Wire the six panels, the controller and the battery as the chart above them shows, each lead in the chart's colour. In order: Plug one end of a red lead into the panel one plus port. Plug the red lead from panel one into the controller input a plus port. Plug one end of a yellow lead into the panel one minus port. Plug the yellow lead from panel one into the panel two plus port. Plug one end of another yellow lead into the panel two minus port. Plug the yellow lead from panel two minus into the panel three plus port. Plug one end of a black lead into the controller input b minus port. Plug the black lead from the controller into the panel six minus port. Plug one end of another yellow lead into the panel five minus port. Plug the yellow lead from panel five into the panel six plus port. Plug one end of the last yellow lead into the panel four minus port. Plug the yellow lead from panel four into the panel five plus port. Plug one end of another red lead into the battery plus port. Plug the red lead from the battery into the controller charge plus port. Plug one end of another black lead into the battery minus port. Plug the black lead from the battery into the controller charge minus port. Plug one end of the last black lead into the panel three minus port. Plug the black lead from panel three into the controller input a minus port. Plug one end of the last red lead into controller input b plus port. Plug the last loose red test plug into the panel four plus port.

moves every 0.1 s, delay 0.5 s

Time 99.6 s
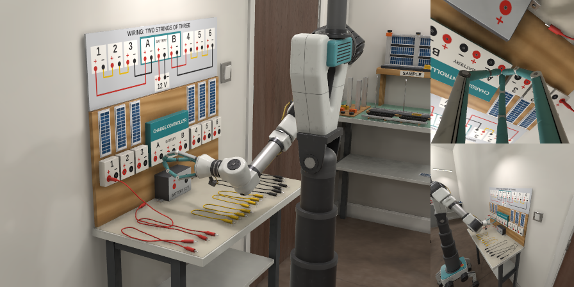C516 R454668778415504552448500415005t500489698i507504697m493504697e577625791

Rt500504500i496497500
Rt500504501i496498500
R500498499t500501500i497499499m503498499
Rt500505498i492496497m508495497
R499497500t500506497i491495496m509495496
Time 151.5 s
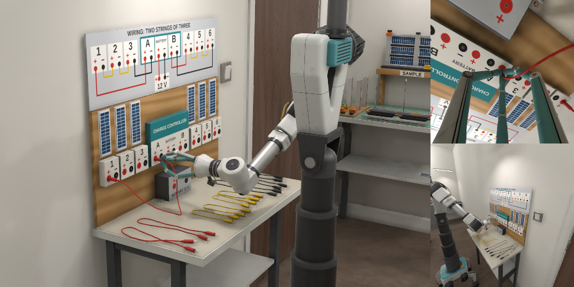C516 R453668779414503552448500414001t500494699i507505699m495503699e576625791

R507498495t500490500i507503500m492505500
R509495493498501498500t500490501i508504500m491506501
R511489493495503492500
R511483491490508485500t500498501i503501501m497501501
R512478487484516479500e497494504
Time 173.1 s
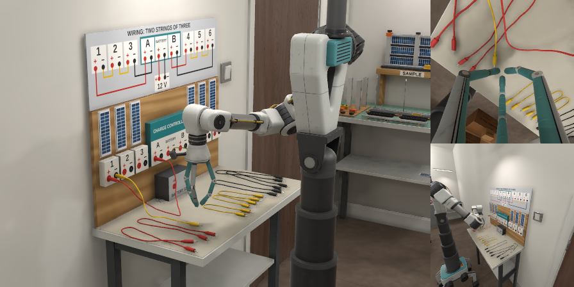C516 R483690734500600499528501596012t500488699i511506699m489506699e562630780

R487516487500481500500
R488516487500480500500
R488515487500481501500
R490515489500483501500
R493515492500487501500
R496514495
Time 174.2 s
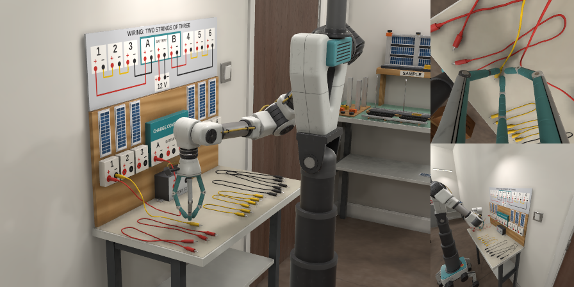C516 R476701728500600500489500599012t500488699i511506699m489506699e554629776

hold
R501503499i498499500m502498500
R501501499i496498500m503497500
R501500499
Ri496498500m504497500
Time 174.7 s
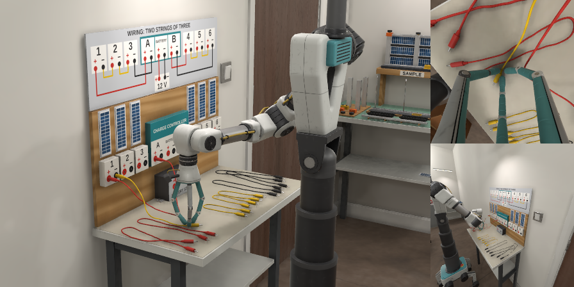C516 R476706727500600500487500599012t500488700i511506699m489507699e554630775

Ri496497500m504497500
hold
Ri496497500m505496500
Ri501500500
Ri501500500
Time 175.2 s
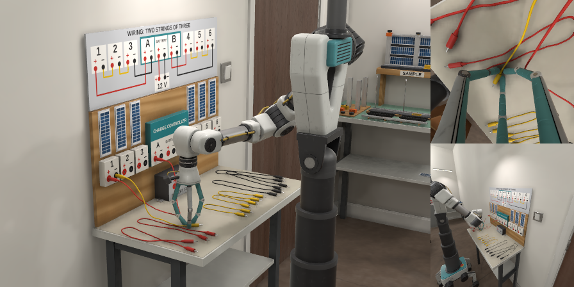C516 R476707727500600500487500599010t500487700i508505699m490507700e554630775

R500501498m506495499
Rm507495499
R500500498
R500499498t500505498i495497498m506496497
R500496498t500509497i489494496m511493495
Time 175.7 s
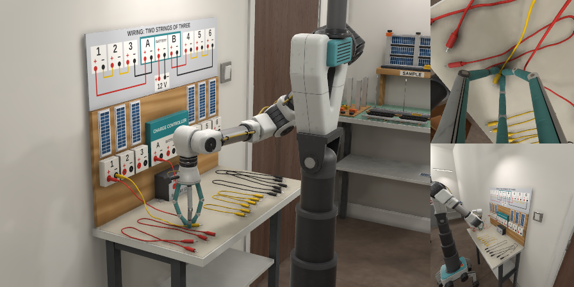C516 R476706727500600500487500599007t500486700i504503700m491506701e554629775

R500493498t500510496i489494495m511492494
R500488499t500507498i493496497m507494496
R501484499
R500478499500499500500
R499472498500498500500
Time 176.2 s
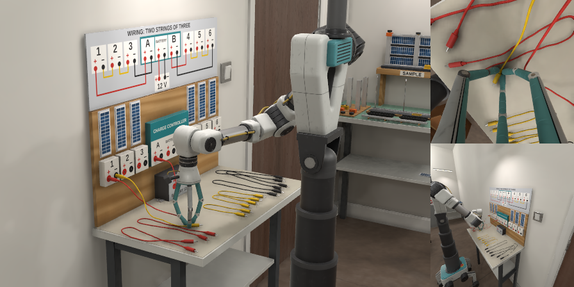C516 R476706727500600500487500599006t500486700i505503700m493505701e554629775

R496465497500492499500
R494458496500484499500e482480510
R490453497501474499500
R486450498501466499500
R483452499501461498500
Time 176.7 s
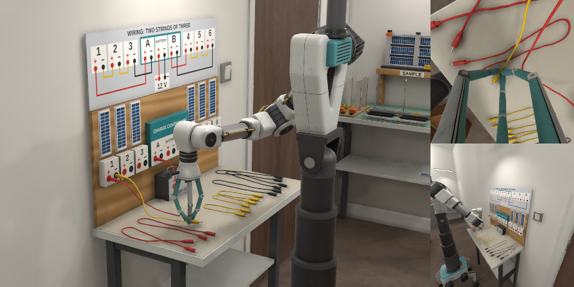C516 R476701727500600500487500599003t500487699i503502699m494505700e553629776

R481455499501458498500
R480460500501457498500
R479465501502457498500
R479470502502457498500
R478473502502456498500e476466502
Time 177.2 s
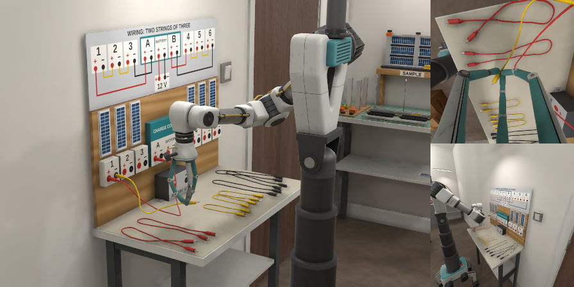C516 R473684727500600501461500592003t500487699i503502699m494505700e546620780

R477477503502456499500e479468502
R477480504502456500500e482470502
R476483505502456500500
R476486505503456500500
R475489506503456501500
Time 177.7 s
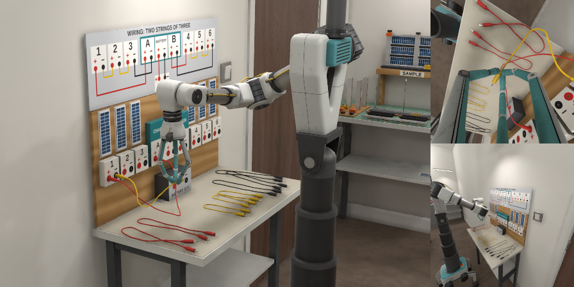C516 R464668728502600504414500551003t500487699i503502699m494505700e534606782

R475493507502456501500
R474498508502456501500
R473503510502456502500
R472509510502459502500
R473514511501464502500
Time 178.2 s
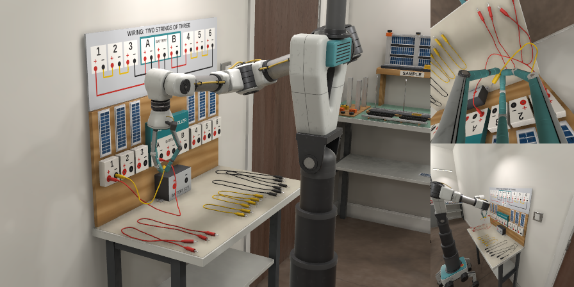C516 R454659730499600507401500488003t500487699i503502699m494505700e525594782

R477518510501474502500
R481520509e496501494
R487516506501494501500
hold
R498503500
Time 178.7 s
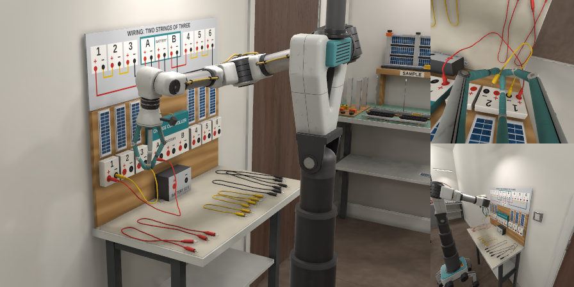C516 R440660735492599507432500427003t500487699i503502699m494505700e522587781

hold
hold
hold
hold
R499499500500498500500
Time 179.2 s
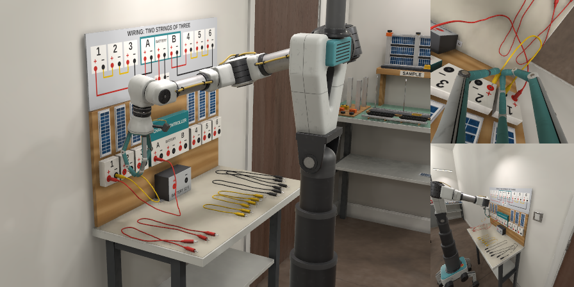C516 R434667738490599507446500416003t500487699i503502699m494505700e521588779

R498500502500497500500
R496500503500497500500
R496500502
R496499501
R496499501
R496499501
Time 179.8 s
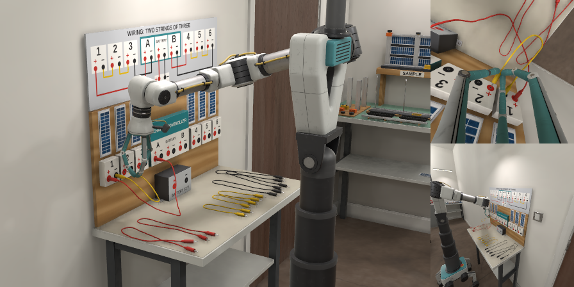C516 R433667738490599507446500416003t500487699i503502699m494505700e521588779

R497499501
hold
R499498500500500500500
hold
Rm508494497
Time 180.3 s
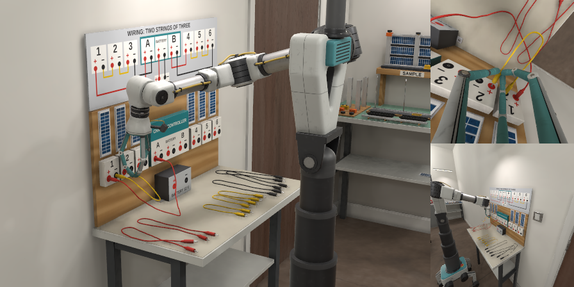C516 R432667740490599506448500414003t500487699i503502699m494505700e520588778

Rt500508497i492496496m509493496
Rt500509497i491495496m510493496
R500499499502500502500t500512496i487493494m514491494
R500498499504500506500t500508497i491495496m510493495
R500497499506500510500t500507498i492496497m508494496
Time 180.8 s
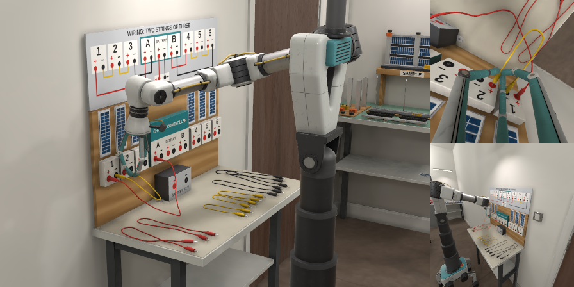C516 R431667740490599506449500414003t500487699i503502699m494505699e520587778

R499496499507500512500
R498496499506500510500
R495497501504500507500
R496498501503500504500
R499499500
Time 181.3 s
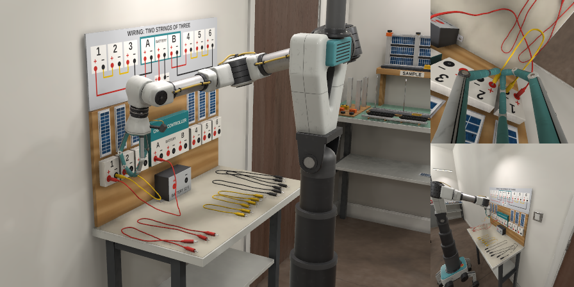C516 R431667740488599508448500414002t500488699i503502699m495505699e520588778

R502499498502500503500i493496497m507495497
R503499497502500504500t500504499i499500498m502498498
R503499497504500507500t500501500i505503500m496501500
R504500497507500511500t500500501i507504500m495502500
R505502496511500517500
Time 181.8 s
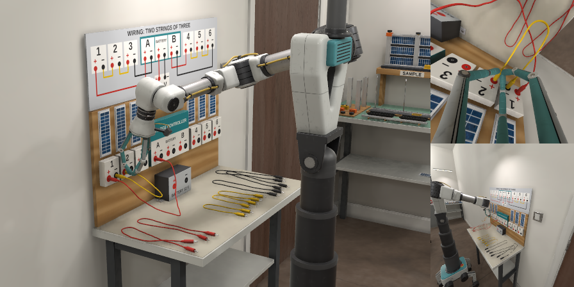C516 R430666741476596515448500414002t500488699i504502699m495504699e523589781

R507505496515500525500i503502501
R509507495518500530500
R509507494520500533500e516531497
R508508494521500534500e512532491
R507509495521499535500e509534484
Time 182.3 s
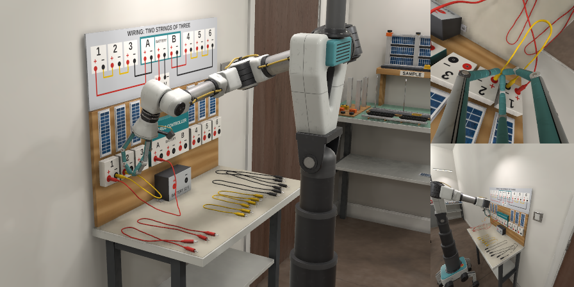C516 R430666741466592521448500415009t500488700i509505699m491506699e526592783

R506510495521499535500e507535479
R505510496521499535500e505535473
R504509496519499532500e502532470
R503507496516499527500e503529472
R501504497511499519500e505523479
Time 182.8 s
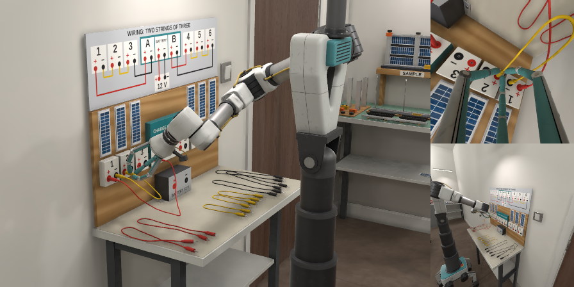C516 R431667741435565540448500415012t500488700i510507700m490507699e531602782

R500501499506500510500e507517488
R499499500503500504500t500506499i496497500m504497500
hold
Rt500506500i496497500
Rt500499500i500499499m504498500
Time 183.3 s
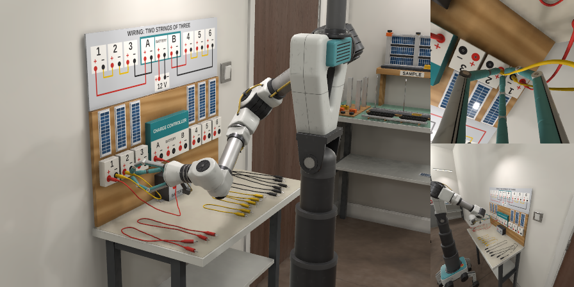C516 R431668741415514551448500415012t500488700i510507700m490507699e533616772

Rt500501500i498498499m501499500
Rt500508496i489493495m508495496
hold
R499498500i490494496m507496497
R499498501t500507498i490493496
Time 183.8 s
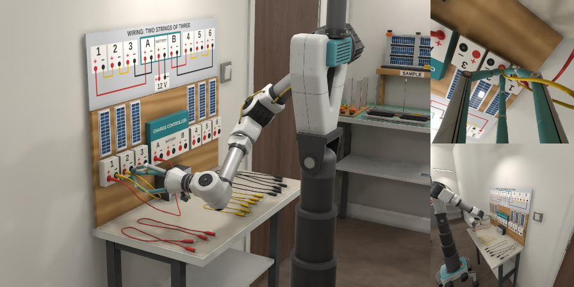C516 R431668741414504552448500414005t500491700i509506700m493504699e535620768

R498498502
R496498503
R494498504
R493498506i491493496
R492498507
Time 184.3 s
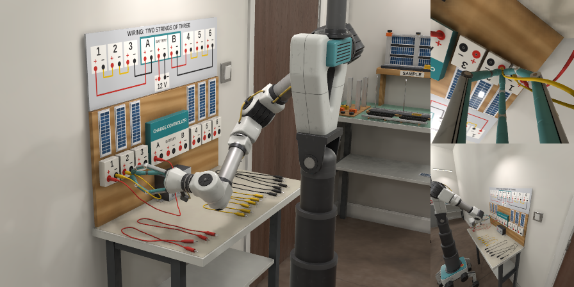C516 R431668741414504552448500414003t500493699i508506700m495503698e535620769

R491498509
R489498510m506497498
R488498511m507496498
R488499510
R489499511
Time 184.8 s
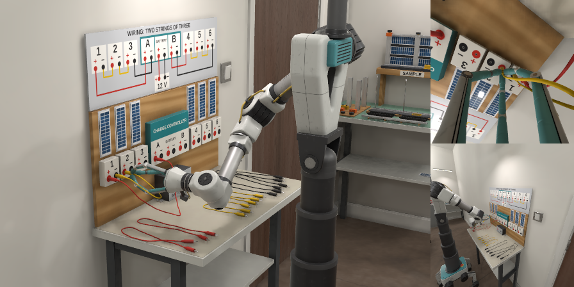C516 R431668741414504551449500414002t500493699i508505699m495503698e535620769

hold
hold
R494500504
R499500498
R501501496
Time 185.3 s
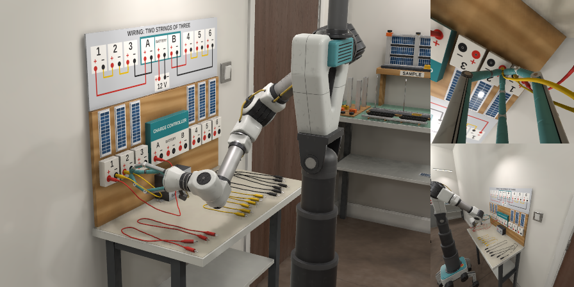C516 R429668743414504551449500414002t500493699i508506699m495503698e535620769

R503500496t500505499i493495498m505497498
R504500496t500502499i498499499m502499499
R505500495t500500499i501501500m500501500
R507499494t500499499m499501499
R509497493499500499500t500498500i502501500m499501500
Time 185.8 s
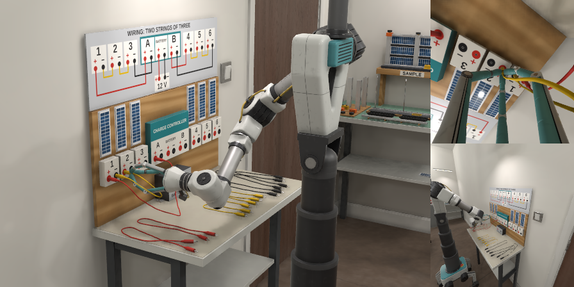C516 R430668742414504552448500414002t500493699i508506699m494503698e535620769

R511491493496500493500t500498500i503502500m498501500
R513485494491500486500t500494501i505502500m495503501e504485523
R520478496486501476500m494503500e508477535
R528475496481500469500t500495500m495503500e511473540
R537476499479500465500t500498500i501499500m497501500e516473541
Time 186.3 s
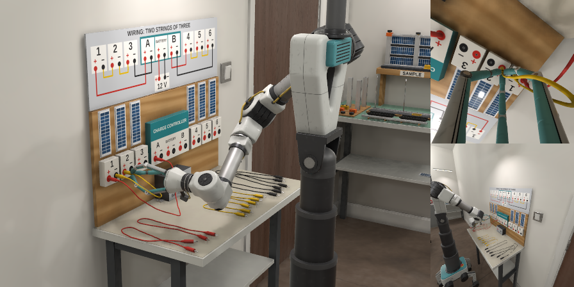C516 R431668741415504552448500414005t500491698i508506699m493504698e536621769

R541480501477501464500m499501501e516475536
R540485502478510468500e508485519
R537491502479520472500e499497501
R535495502480528475500e495507490
R533499503479532478500e497510489
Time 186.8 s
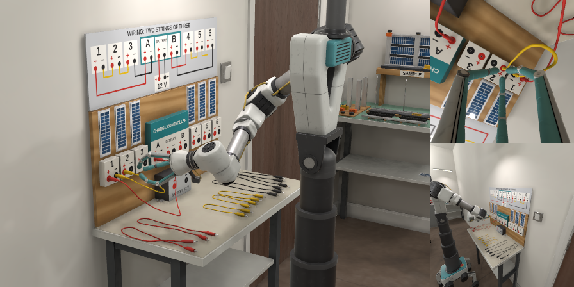C516 R440664740421538548448500415018t500485699i514509699m487508699e538615779

R533501507478534481500e500501500
R534502510477535484500e503488513
R534503512477535487500e510477526
R535504513476536490500e518471534
R536506514476536493500e530471539
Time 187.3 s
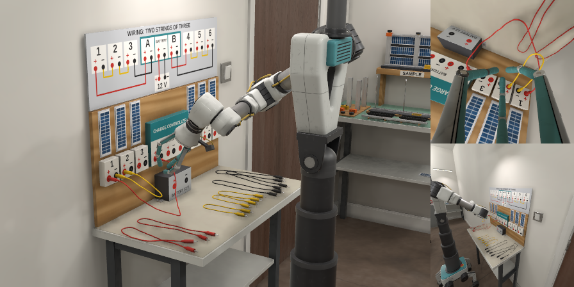C516 R458662741457580541429499429019t500484699i514508699m486508700e541610786

R537507514476537495500t500502500i498499500m503498500e543483537
R539508514480538498500i496498499m504497499e552498530
R540510513485540500500t500508497i489494496m511493496e555508522
R541512512492541501500t500501500i499499500m502499500
R541513511497543501500t500506498i493496498m507496497
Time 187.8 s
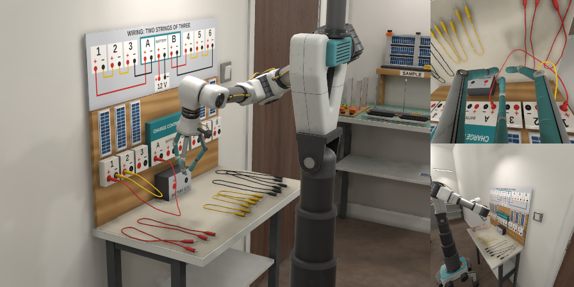C516 R475665745493597522403499474019t500484699i514508699m486508700e543605791

R540513510499544500500t500497502i504503502m495503502
R540514510500544499500
R539514510500544499500
R538515510501544500500i502501501
R536515510501544500500
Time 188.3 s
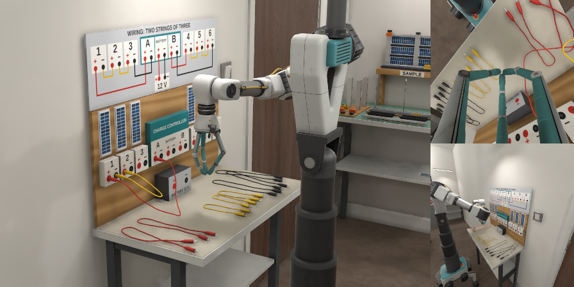C516 R492669750500600500405500532006t500489698i508504698m493504698e564603803

R535516510500544500500e543502500
R532516509500545500500e541500500
R531517508500545500500e539499499
R528517508500545500500
R525517507500544500500
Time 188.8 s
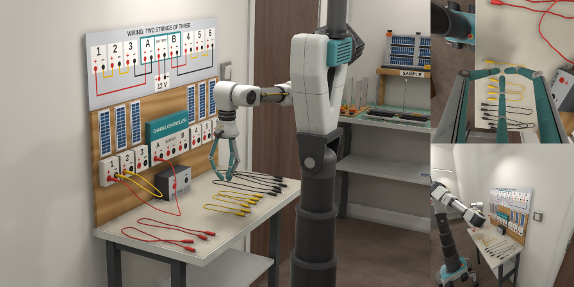C516 R509676755500600500445500583012t500487699i511507699m490506699e583608805

R521516506500540500500
R516514504501534500500
R511513502501525500500
R507512501500517499500
hold
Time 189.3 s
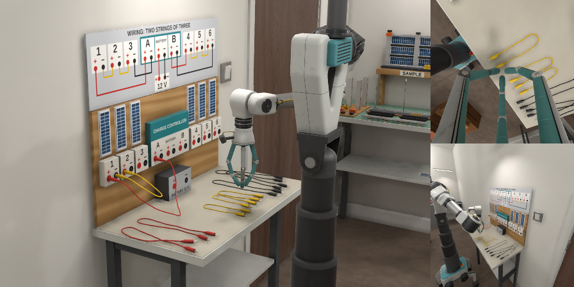C516 R522683759499600499508501600012t500487699i511507699m489506699e600610805

R502504499500504500500
hold
R500499498
hold
hold
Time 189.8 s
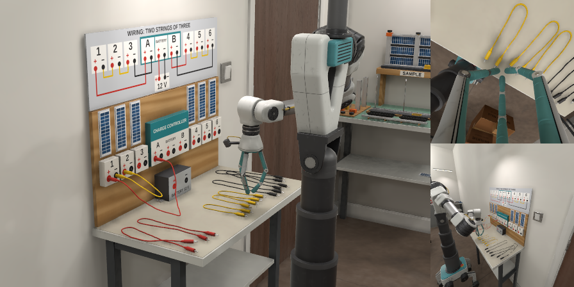C516 R528690762500600500548500588012t500487699i511507699m489506699e609612803

R500499499
R499501499
R491512499
R483524499
R481533498501501499500e484516491
R484534499
R490527499
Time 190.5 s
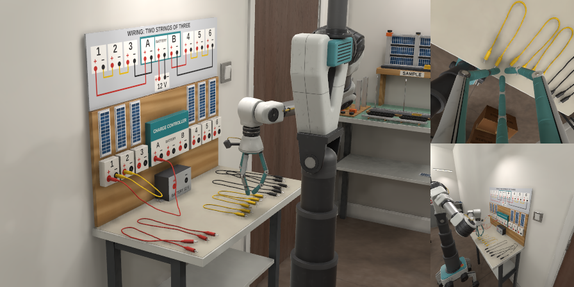C516 R528690761500600500550500587012t500487699i511507699m489506699e610612802

R496519499
R500513498500500501500
R500510499
R500506499
Ri498498500m502498500
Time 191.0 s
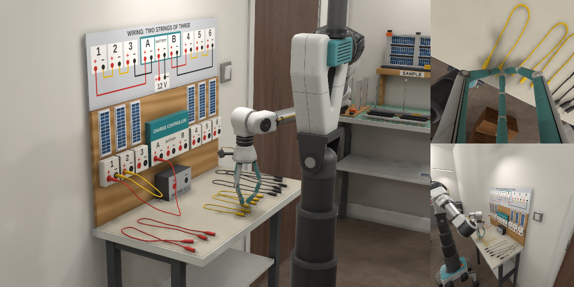C516 R523700761501600500551499586012t500487699i511507699m489506699e604618799

R501501499i496497500m499499500
R501500499
Ri496497500
Ri496497500
Ri496498500
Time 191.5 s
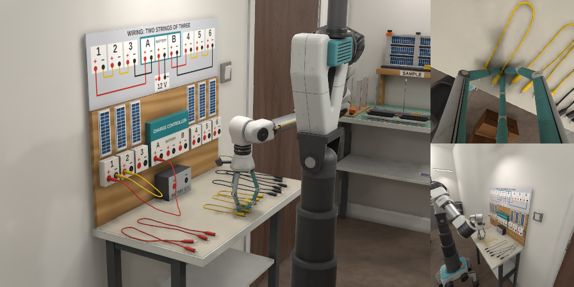C516 R521707762500600500551500586013t500487699i511507699m489507699e604620797

R501500498i495497500
Ri499500500
Rt500505498i495497497m505497498
Rt500509497i490494495m511494496
Rt500509497i489493495
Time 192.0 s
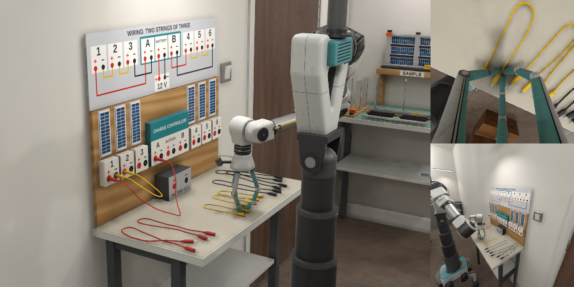C516 R521706762500600501551500586010t500487700i507504700m489507699e604620797

hold
R501498499i492494497
R501497499
R500495499
R500492498
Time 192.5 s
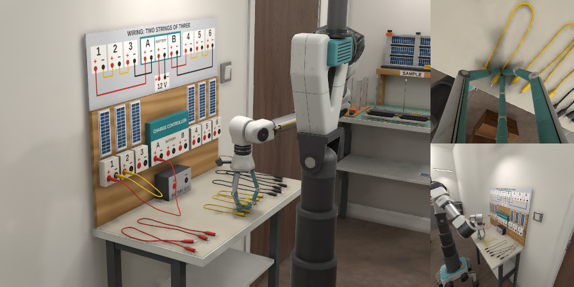C516 R521707762500600501551500586006t500488699i504503698m491506698e604620797

R500488499t500505499i496496498m503497499
R500483499
R498478497
R495474492500498500500t500506498
R490469488500493499500
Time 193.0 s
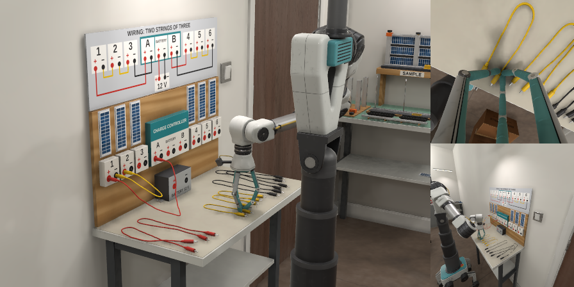C516 R522706762500600500551500586003t500488699i502503698m493505698e604620797

R485464485500484499500e478493508
R479460484500474499500
R474458483500466499500
R470459482499461499500
R467461483500458498500
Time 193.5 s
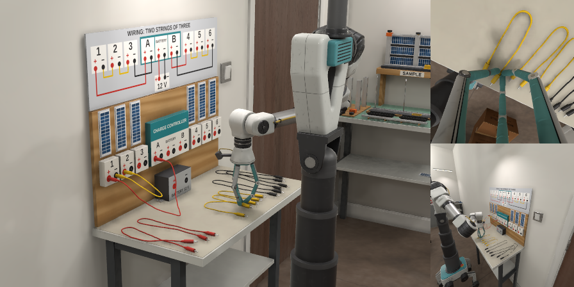C516 R521699761500600500550500586004t500488699i502503698m492505698e603618799

R466465485500457498500
R465469486500457498500
R465472487500457498500e454482501
R464474488500457498500e453473504
R464477489501456499500e454466505
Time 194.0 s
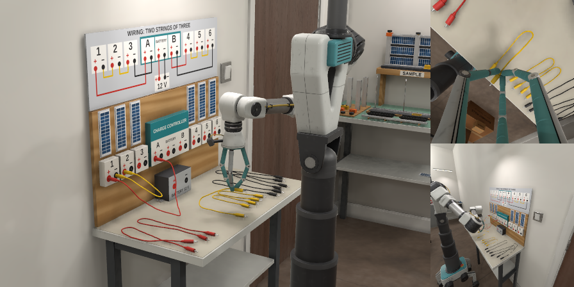C516 R512683755501600500515499599004t500488699i502503698m492505698e589616801

R463479490501456499500e457468502
R464481490501456499500e462473498
R464482490501457499500
R464484491501457500500
R464486492502456500500
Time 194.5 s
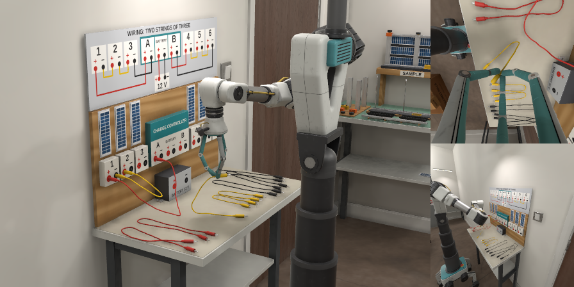C516 R497670749503600502452500588004t500488699i502503698m492505698e567609801

R464488493502456500500
R464490494502456500500
R463492495502456501500
R463494496502456501500
R463496497502456501500
